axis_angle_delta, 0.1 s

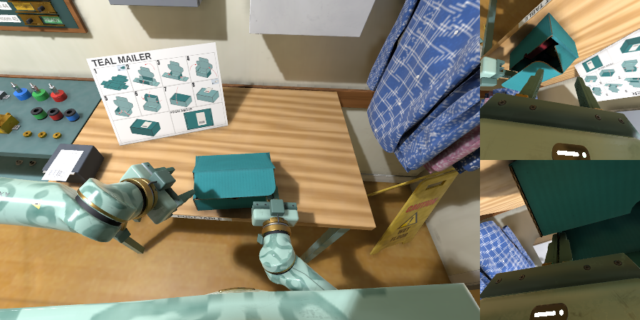R 417 -105 907, 100 -4 -6, 5 100 7, 2. L 371 126 1005, 61 -30 -73, 69 66 30, 62. Base. Camera 110 -3 1455, 58 -3 -82, -5 -100 0

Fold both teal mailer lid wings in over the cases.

right position: 0.0 0.0 0.0; rotation: 0.46 -0.87 -0.19 0.2; gripper: 0.0
left position: 1.2 -2.7 0.1; rotation: 0.53 0.57 -0.63 16.0
base: 0.0 0.0 0.0
